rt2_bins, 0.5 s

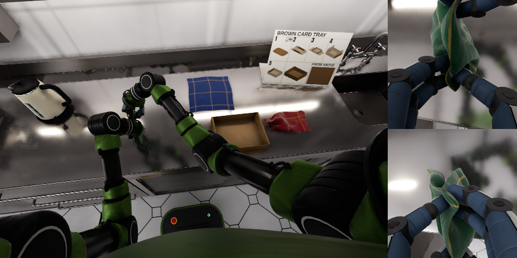R 593 200 155, 1 26 -97, -5 -97 -26, 0, tips 0 -10 144, 12 3 147, -12 2 145. L 509 206 157, 43 21 -88, -5 -96 -26, 0, tips 0 7 143, 12 -8 145, -12 -5 146. Base. Camera 99 -8 847, 48 -7 -88, -15 -99 0

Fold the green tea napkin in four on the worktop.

0 127 112 112 138 127 128 255 128 128 128 128 128 128 128 128 128 127 111 110 137 126 127 255 128 128 128 128 128 128 128 128 128 128 128 128
